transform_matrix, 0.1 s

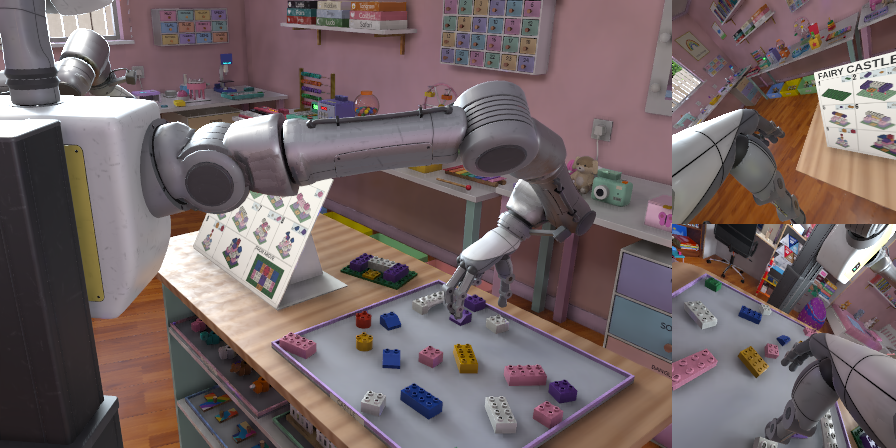R 303 -658 85, 0 0 -100, -39 92 0, 85, tips 10 1 133, 25 101 135, 7 102 135, -11 43 71. L 552 107 315, 0 0 -100, -100 0 0, 104, tips 9 10 133, 25 -112 135, 6 -113 135, -11 -113 131. Base. Camera -726 -490 634, 93 10 -36, 10 -99 0
right matrix: -0.920 -0.393 -0.001 0.303 -0.393 0.920 0.002 -0.658 0.000 0.002 -1.000 0.085; gripper: 0.085; thumb: 0.010 0.001 0.133; index: 0.025 0.101 0.135; middle: 0.007 0.102 0.135; ring: -0.011 0.043 0.071
left matrix: 0.000 -1.000 -0.003 0.552 -1.000 0.000 0.001 0.107 -0.001 0.003 -1.000 0.315; gripper: 0.104; thumb: 0.009 0.010 0.133; index: 0.025 -0.112 0.135; middle: 0.006 -0.113 0.135; ring: -0.011 -0.113 0.131
base: 0.000 0.000 0.000

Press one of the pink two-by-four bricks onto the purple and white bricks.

right matrix: -0.955 -0.296 -0.001 0.256 -0.296 0.955 0.002 -0.685 0.000 0.002 -1.000 0.084; thumb: 0.011 0.001 0.133
left matrix: 0.000 -1.000 -0.003 0.552 -1.000 0.000 0.002 0.107 -0.002 0.003 -1.000 0.315
